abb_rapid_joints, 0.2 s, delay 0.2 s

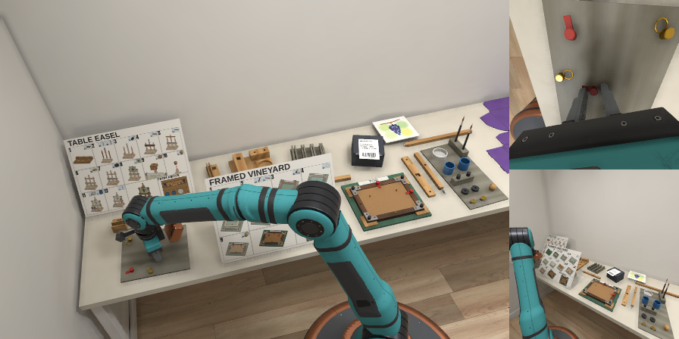R joints -63 20 91 0 69 137, 418 692 802, 0 0 -100, 96 27 0, 26. Base. Camera -475 451 2008, 70 -10 -70, -20 -98 -6
MoveAbsJ [-62.7,20.1,90.8,0.0,68.7,137.2], vmax, fine, tool0;
g_MoveTo 26.2;
Set_base [0.0,0.0,0.0];

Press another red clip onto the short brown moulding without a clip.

MoveAbsJ [-62.7,20.1,90.8,0.0,68.9,137.2], vmax, fine, tool0;
g_MoveTo 0.2;
